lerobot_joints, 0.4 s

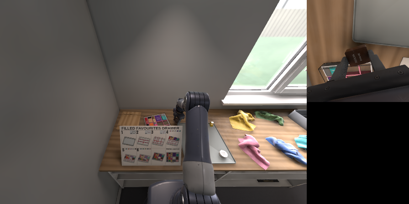R joints 8 64 61 2 50 59, 646 -72 88, 8 2 -100, -93 -37 -8, 52. Torso joints 589. Base. Camera 27 152 825, 77 -1 -64, -1 -100 0
{"j1.pos": 7.8, "j2.pos": 64.2, "j3.pos": 61.0, "j4.pos": 2.5, "j5.pos": 50.2, "j6.pos": 59.2, "grip.pos": 47, "t1.pos": 589.2, "forward.pos": 0.0, "left.pos": 0.0, "turn_left.pos": 0.0}

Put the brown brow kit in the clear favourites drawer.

{"j1.pos": -0.9, "j2.pos": 66.2, "j3.pos": 58.5, "j4.pos": 2.3, "j5.pos": 49.4, "j6.pos": 74.7, "grip.pos": 38, "t1.pos": 589.2, "forward.pos": 0.0, "left.pos": -0.2, "turn_left.pos": 0.0}
